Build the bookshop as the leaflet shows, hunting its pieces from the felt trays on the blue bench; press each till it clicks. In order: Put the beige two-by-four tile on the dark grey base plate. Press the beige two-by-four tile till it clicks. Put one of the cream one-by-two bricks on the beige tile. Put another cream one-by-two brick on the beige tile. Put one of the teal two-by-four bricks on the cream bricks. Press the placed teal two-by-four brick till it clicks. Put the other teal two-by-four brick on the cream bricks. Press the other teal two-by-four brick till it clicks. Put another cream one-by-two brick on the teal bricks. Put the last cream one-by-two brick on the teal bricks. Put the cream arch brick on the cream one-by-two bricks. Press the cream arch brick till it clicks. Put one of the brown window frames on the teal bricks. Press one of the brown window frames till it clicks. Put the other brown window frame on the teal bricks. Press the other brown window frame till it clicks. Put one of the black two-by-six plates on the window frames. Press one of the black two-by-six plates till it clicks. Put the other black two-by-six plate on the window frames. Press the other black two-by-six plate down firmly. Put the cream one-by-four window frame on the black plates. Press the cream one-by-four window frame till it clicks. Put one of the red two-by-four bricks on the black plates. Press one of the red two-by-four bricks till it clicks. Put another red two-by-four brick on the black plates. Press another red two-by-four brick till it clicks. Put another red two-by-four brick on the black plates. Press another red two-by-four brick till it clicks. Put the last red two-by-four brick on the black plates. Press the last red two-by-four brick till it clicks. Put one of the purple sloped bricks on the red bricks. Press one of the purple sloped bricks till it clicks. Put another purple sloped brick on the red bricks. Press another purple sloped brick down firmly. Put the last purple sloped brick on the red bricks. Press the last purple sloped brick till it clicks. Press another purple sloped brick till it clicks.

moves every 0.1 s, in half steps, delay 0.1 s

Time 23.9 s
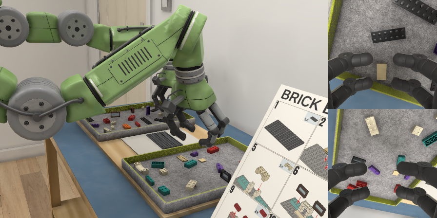C518 R521579438515597519421500562035t518474631i518525630m482525630r482475630e445551404 L507599542500600500422500563023t518520631i518481630m482480631r482520631e437526511

L498528499
L498514499
hold
hold
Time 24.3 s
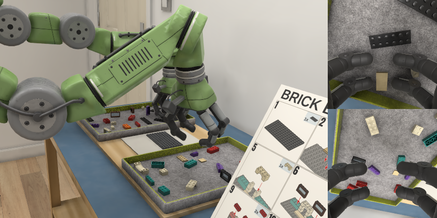C518 R521579438515597519421500562035t518474631i518525630m482525630r482475630e445551404 L507604542500600500422500563023t518520631i518481630m482480631r482520631e438528512

Lt500497500i500503500m500503500r500497500
L496498500t500495500i500505500m500505500r500495500
Lt500495500m500505500r500495500
Lt500496500i500505500m500505500r500495500
Lt500497500i500505500m500505500r500495500
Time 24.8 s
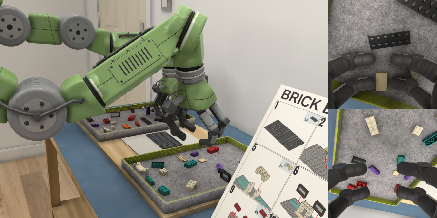C518 R521579438515597519421500562035t518474631i518525630m482525630r482475630e445551404 L507604542500600500422500563015t518516631i518484630m482484631r482516631e437528511

Lt500497500i500505500m500505500r500495500
Lt500497500i500505500m500502500r500497500
Lt500496499i500505500m500500499r500500499
Lt500496500i500505500m500500499r500500499
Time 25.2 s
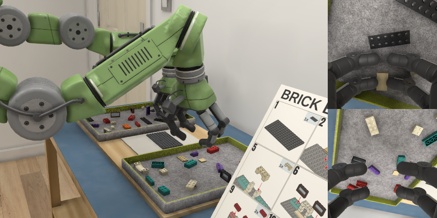C518 R521579438515597519421500562035t518474631i518525630m482525630r482475630e445551404 L507604542500600500422500563006t518512631i518490630m482487632r482513632e437528511

Lt500496500i500505500
Lt500496500
Lt500496500
Lt500500499i500502498m500502499r500497499
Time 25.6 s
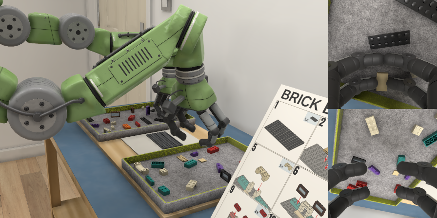C518 R521579438515597519421500562035t518474631i518525630m482525630r482475630e445551404 L507604542500600500422500563000t518507631i518494631m482487631r482514631e437528511

L498494499t500500498i500504497m500504498r500496498
L498488499t500499498i500505497m500505498r500495498
L498476499t500497498i500506497m500506497r500494497
L496468498t500497498i500506497m500507497r500493497
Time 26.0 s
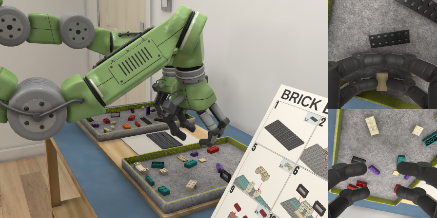C518 R521579438515597519421500562035t518474631i518525630m482525630r482475630e445551404 L507603542500600500422500563000t518508630i518495630m482487631r482513631e437527511

L496466498t500496497i500506496m500508496r500492496
L496470498i500507495
L498480499t500496497m500509495r500491495
L498490499i500507496
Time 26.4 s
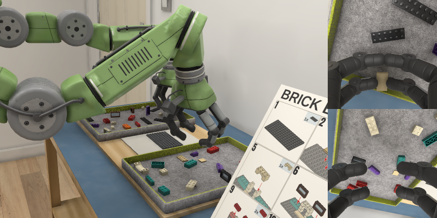C518 R521579438515597519421500562035t518474631i518525630m482525630r482475630e445551404 L507596542500600500422500563000t518507630i518496629m482487631r482513631e437526511

Lt500500499i500501499m500503498r500497498
Lt500501500
L496498498500502500500i500500499
L495496488500516500500
L491494473500532500500t500499500
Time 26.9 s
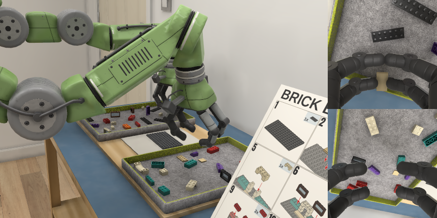C518 R521579438515597519421500562035t518474631i518525630m482525630r482475630e445551404 L507596542500600500423500564000t518509630i518495629m482487630r482513631e437525511

L489492456500554500500
L486490443500570500500t500497499i500504498m500506497r500494497
L486492436500578500500t500495497i500507496m500509495r500491495
L485496434500582500500t500497498i500505498m500506497r500494497
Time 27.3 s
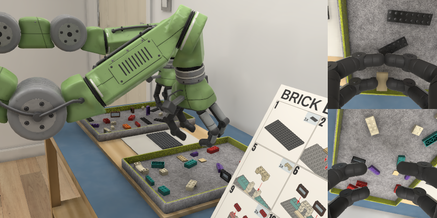C518 R521579438515597519421500562035t518474631i518525630m482525630r482475630e445551404 L505595533500600500455500589000t518508630i518495629m482487630r482513630e433529506

L483500433500584500500t500499500i500501500m500503499r500497499
L484502435499582502500t500500501
L484506435499582502500t500500499
L485508434499584502500t500499499
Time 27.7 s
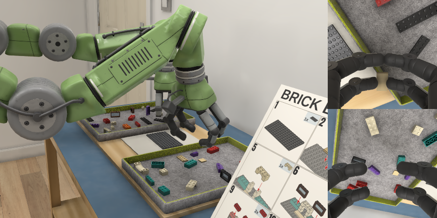C518 R521579438515597519421500562035t518474631i518525630m482525630r482475630e445551404 L502595519500600500511500599000t518508630i518495630m482487631r482513631e428534499

L483512433499584502500t500499499r500497498
L484514435497582501500
L485518438497580501500
L485520441500574500500
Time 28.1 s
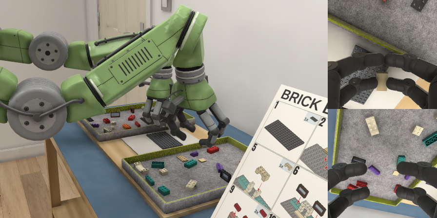C518 R521579438515597519421500562035t518474631i518525630m482525630r482475630e445551404 L499597506499600500565501576000t518509630i518495630m482487631r482513630e424539493

L488518453500558500500t500498499i500502499
L491512469500542500500
L495504484498522499500
hold
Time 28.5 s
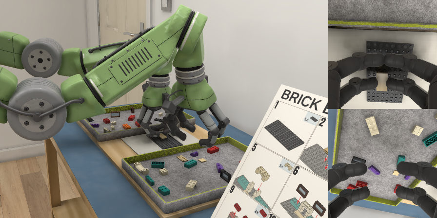C518 R521579438515597519421500562035t518474631i518525630m482525630r482475630e445551404 L498601497499600501589500546000t518508630i518495630m482487631r482513630e422543489

L497498501500500500500
hold
hold
L499508502497500501500
L502514505495500504500
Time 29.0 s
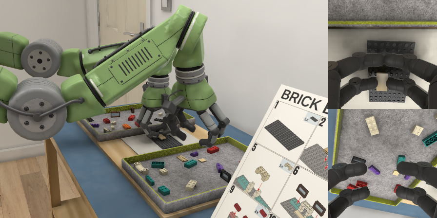C518 R521579438515597519421500562035t518474631i518525630m482525630r482475630e445551404 L498601497499600500589501545000t518508630i518495630m482487631r482513630e421543488

L502512505
L501504503
L496500500
L494500499m500504498r500497499
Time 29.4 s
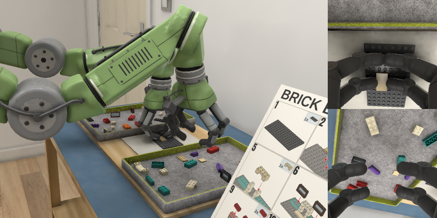C518 R521579438515597519421500562035t518474631i518525630m482525630r482475630e445551404 L498603498497600498589503545000t518508630i518495630m482487631r482513630e423543489

L496500500
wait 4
L498502499
L498504499
L498502499
L498498499t500499500
